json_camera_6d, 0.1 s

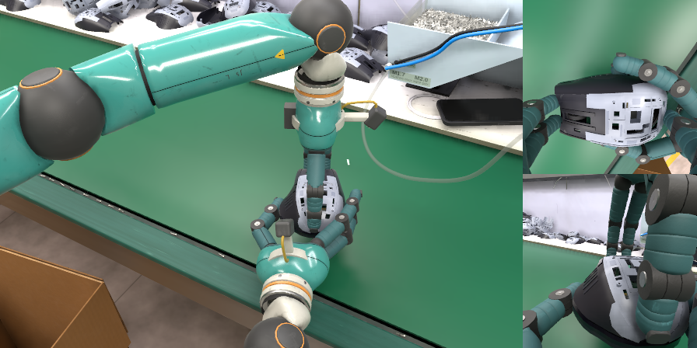R 58 45 790, 18 -63 76, 96 -4 -26, 85, tips 0 -35 146, 12 73 147, -12 60 147. L 75 21 781, 3 79 61, -11 61 -78, 106, tips 0 64 145, 12 -59 146, -12 -58 147. Camera 618, -6 -76 -65
{"right": {"position": [0.058, 0.045, 0.790], "rotation": [-0.197, -0.779, -0.596, 0.964, -0.043, -0.262], "gripper": 0.085, "thumb": [0.000, -0.035, 0.146], "index": [0.012, 0.073, 0.147], "middle": [-0.012, 0.060, 0.147]}, "left": {"position": [0.075, 0.021, 0.781], "rotation": [0.994, 0.039, -0.105, -0.107, 0.611, -0.784], "gripper": 0.106, "thumb": [0.000, 0.064, 0.145], "index": [0.012, -0.059, 0.146], "middle": [-0.012, -0.058, 0.147]}}

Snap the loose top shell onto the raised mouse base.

{"right": {"position": [0.058, 0.045, 0.790], "rotation": [-0.197, -0.778, -0.596, 0.964, -0.043, -0.262], "gripper": 0.070, "thumb": [0.000, -0.006, 0.136], "index": [0.012, 0.073, 0.147], "middle": [-0.012, 0.018, 0.144]}, "left": {"position": [0.075, 0.023, 0.783], "rotation": [0.993, 0.035, -0.109, -0.108, 0.606, -0.788], "gripper": 0.083, "thumb": [0.000, 0.048, 0.147], "index": [0.012, -0.046, 0.148], "middle": [-0.012, -0.047, 0.148]}}
